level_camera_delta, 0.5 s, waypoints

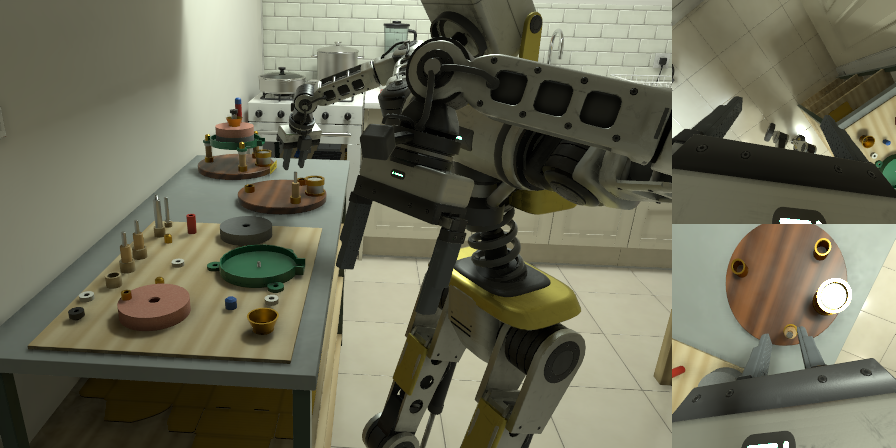R -111 433 1544, -19 93 33, 86 -1 50, 37. L 55 264 518, -24 95 -19, -62 0 78, 110. Base. Camera 575, 1 37 93, 100 -2 0

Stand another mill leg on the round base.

R390486355507494504500 L500500500 B500500500
